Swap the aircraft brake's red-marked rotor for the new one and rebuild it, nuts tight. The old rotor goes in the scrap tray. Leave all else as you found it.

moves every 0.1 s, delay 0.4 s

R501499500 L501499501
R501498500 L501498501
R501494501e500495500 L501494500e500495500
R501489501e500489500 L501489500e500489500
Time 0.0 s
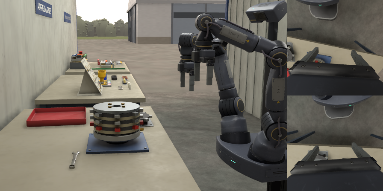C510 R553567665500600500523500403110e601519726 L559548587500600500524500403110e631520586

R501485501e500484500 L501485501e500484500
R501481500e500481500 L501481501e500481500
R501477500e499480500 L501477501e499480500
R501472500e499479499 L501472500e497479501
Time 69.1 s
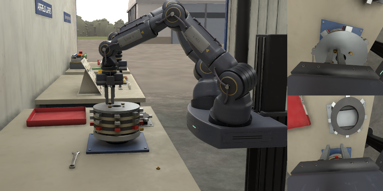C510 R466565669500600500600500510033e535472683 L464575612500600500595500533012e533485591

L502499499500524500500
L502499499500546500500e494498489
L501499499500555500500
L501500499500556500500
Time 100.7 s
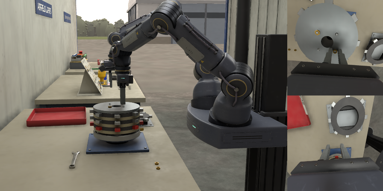C510 R466565669500600500600500510033e535472683 L478575614500600500490500599017e521486555

L501500499500500500504
hold
hold
hold
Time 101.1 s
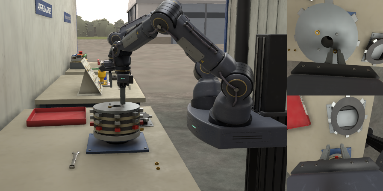C510 R466565669500600499600500510033e535472683 L478575614500600500490500599012e521486555

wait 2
L501499499500476500500
L501499499500452500500
L501499499500444500500
L501499499500443500500
L501499499500443500500
L501499499499442500500
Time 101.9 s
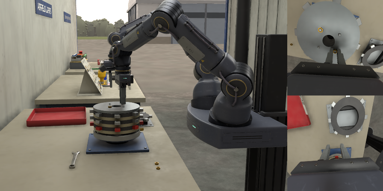C510 R466565669500600500600500510033e535472683 L478575614500600500465500594012e522486556

L501499499499443500500
L501499499500444500500
L501499499500442500500
L501499499500442500500
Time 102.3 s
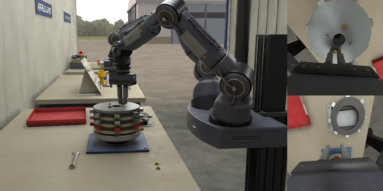C510 R466565669500600500600500510033e535472683 L478575614500600500406500534012e525482561

L501499499500443500500e510495519
L501499499500442500500
L501499499499443500500
L501499499499442500500
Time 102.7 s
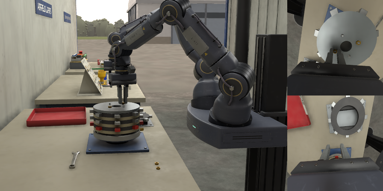C510 R466565669500600500600500510033e535472683 L478575614501600500413500450012e529479567

L501499499500444500500
L501499499500443501500
L501499499500443501500
L501499499500442500500
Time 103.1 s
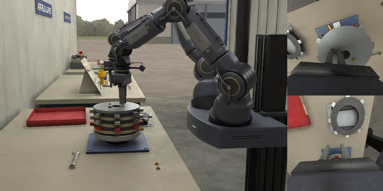C510 R466565669500600500600500510033e535472683 L478575614501600500483500401012e534477575

L501499499500443500500
L501499499500444500500
L501499499500442500500
L501499499499444500500
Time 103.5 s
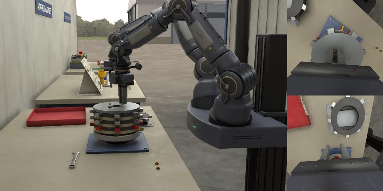C510 R466565669500600500600500510033e535472683 L478575614500600500565500424012e538476582

L501500499499444500500
L501500499500448500510
L501499499500468500507
hold
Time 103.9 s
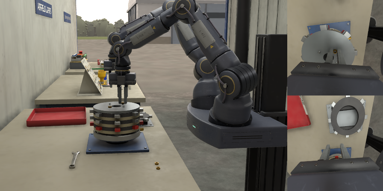C510 R466565669500600500600500510033e535472683 L478574614500600501600500501012e542477590

hold
L501500499500504501500
L501500499500524501500
L502499499500546500500
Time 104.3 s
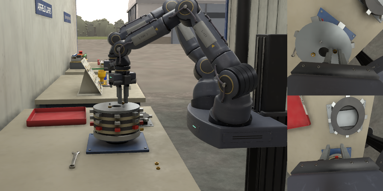C510 R466565669500600500600500510033e535472683 L478574614501600500581499558022e545479597

L501499499500556500500
L501499499500558500500
L501499499500558500500
L501499499500557500500
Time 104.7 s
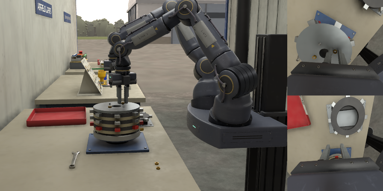C510 R466565669500600499600500510033e535472683 L478575614500600500593500537019e545479596

L501499499500558500500
L501499499500556500500e491500485
L501500499500556500500
L502500500500557500500
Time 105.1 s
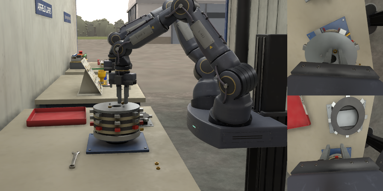C510 R466565669500600499600500510033e535472683 L478574614500600500588500452019e541477587

L502499499500556500500
L501499499500557500500
L501499499500557499500
L501499499500556499500
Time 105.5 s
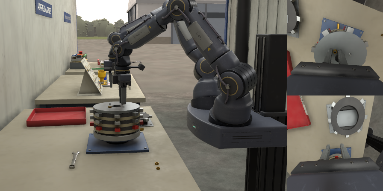C510 R466565669500600499600500510033e535472683 L478575614500600500519500402019e537476580

L501500499500556500500
L501500499500557500500
L501499499501557500500
L501499499501556500500
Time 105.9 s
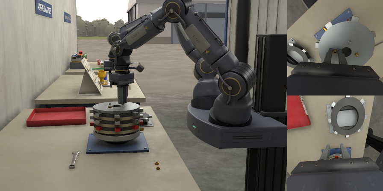C510 R466565669500600499600500510033e535472683 L478574614500600500437500422019e532477572

L502499499500556500500
L502500500500556500500
L501500500500556500500
L501499499500557500500
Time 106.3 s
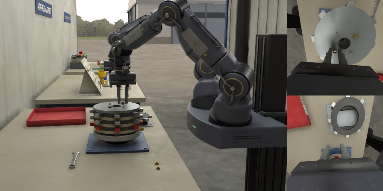C510 R466565669500600499600500510033e535472683 L478574613500600500400500499019e528480565

L501499499501557500500
L501500499501552500490
L501500499500533501500
L501499499500511501500
